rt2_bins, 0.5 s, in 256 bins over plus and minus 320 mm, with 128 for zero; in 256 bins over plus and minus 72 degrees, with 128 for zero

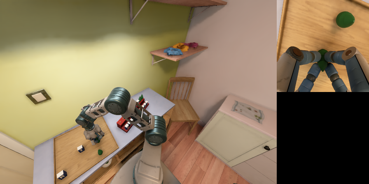R 466 142 862, 0 0 -100, 47 88 0, 17, tips 0 -18 157, 18 0 157, 0 18 158, -18 0 157. Base. Camera 7 108 1582, 61 -50 -62, -64 -77 0

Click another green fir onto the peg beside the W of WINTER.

0 131 87 156 128 128 128 252 128 129 128 127 128 128 128 127 127 129 128 127 128 128 128
